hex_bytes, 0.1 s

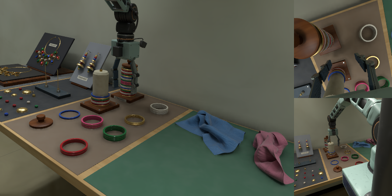R -66 273 873, 3 100 3, 78 -1 -62, 90. Base. Camera 355, 3 34 94, 100 -9 0

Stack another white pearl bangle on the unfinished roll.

88590381B7FD82C80259C800800800
